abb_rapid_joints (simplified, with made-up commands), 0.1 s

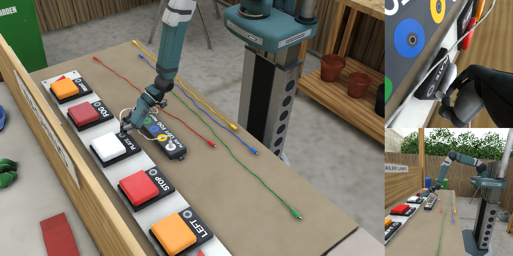R joints -5 69 95 -46 -73, 718 27 68, 67 -52 -53, 58 81 -7, 2, tips 19 33 108, 19 55 109, 7 45 63. Torso joints 779. Base. Camera 1110 1033 1005, -43 -60 -67, -81 59 0
MoveAbsJ [-4.7,68.6,95.4,-46.0,-72.6], v10, fine, tool0;
g_MoveTo 1.9;
Set_thumb [18.6,33.3,108.2];
Set_index [18.7,54.9,109.3];
Set_middle [6.5,45.3,63.0];
Set_torso [778.6];
Set_base [0.0,0.0,0.0];

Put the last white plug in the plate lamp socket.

MoveAbsJ [-4.7,69.2,94.9,-46.2,-72.6], v30, fine, tool0;
g_MoveTo 0.0;
Set_thumb [18.8,54.8,91.3];
Set_index [24.1,32.8,91.4];
Set_middle [6.6,45.0,62.9];
